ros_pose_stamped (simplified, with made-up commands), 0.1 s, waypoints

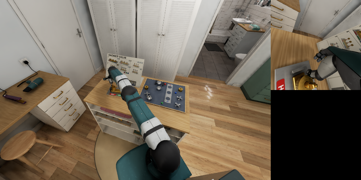R 819 85 59, -12 -1 -99, 99 8 -12, 47, tips 23 25 123, 24 87 126, 6 87 125. Base. Head -21 46. Camera -10 145 775, 66 -25 -71, -37 -93 0
pose: {position: {x: 0.8189, y: 0.0850, z: 0.0594}, orientation: {x: -0.678, y: -0.732, z: 0.044, w: 0.043}}
gripper: {position: 0.0471}
thumb: {thumb_x: 0.0225, thumb_y: 0.0253, thumb_z: 0.1233}
index: {index_x: 0.0242, index_y: 0.0873, index_z: 0.1257}
middle: {middle_x: 0.0061, middle_y: 0.0874, middle_z: 0.1254}
base: {forward: 0.0000, left: 0.0000, turn_left: 0.000}
head: {pan: -0.374, tilt: 0.805}

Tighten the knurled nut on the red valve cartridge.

pose: {position: {x: 0.8200, y: 0.0773, z: 0.0617}, orientation: {x: -0.676, y: -0.735, z: 0.039, w: 0.035}}
gripper: {position: 0.0629}
thumb: {thumb_x: 0.0085, thumb_y: 0.0086, thumb_z: 0.1239}
middle: {middle_x: 0.0061, middle_y: 0.0883, middle_z: 0.1249}
base: {forward: -0.0002, left: 0.0000, turn_left: 0.000}
